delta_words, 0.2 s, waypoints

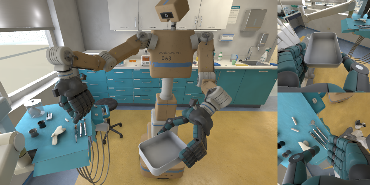R -297 370 515, 4 100 -4, 96 -5 -29, 27, tips 0 -28 180, 43 25 183, 14 25 183, -14 25 183, -43 25 183. L 137 411 369, -73 53 -42, -49 2 87, 114, tips 0 69 181, 43 -71 184, 14 -71 184, -14 -71 184, -43 -71 184. Camera 490, 0 45 89, 100 0 0

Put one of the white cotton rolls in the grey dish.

R left 64 down 27 away 74 tipaway 1 ccw 10 tipleft 3 open 1t500499500i500500499m500501500r500500500l500500500 L left 1 tipnear 1 close 16t500479501i500508501m500508501r500508501l500508501
